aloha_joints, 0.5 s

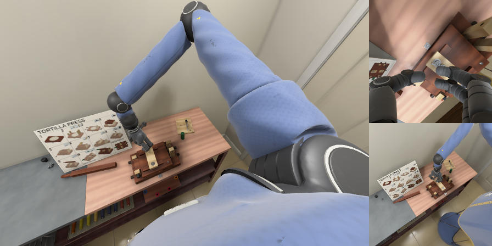R joints 104 17 -123 117 -59 -1 -24, 603 -13 1015, 0 -1 -100, -86 -51 1, 19, tips 0 -22 158, 15 20 160, -15 20 160. Torso joints 888. Base. Head -30 49. Camera 126 -43 1701, 57 -33 -75, -50 -87 0
[1.807, 0.296, -2.154, 2.050, -1.029, -0.025, -0.426, 0.13, 0.000, -0.022, 0.158, 0.015, 0.020, 0.160, -0.015, 0.020, 0.160, 0.888, 0.000, 0.000, 0.000, -0.520, 0.850]

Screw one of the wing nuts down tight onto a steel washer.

[1.849, 0.290, -2.220, 2.068, -0.963, -0.016, -1.070, 0.13, 0.000, -0.022, 0.158, 0.015, 0.020, 0.160, -0.015, 0.020, 0.160, 0.889, 0.000, 0.000, 0.000, -0.520, 0.850]
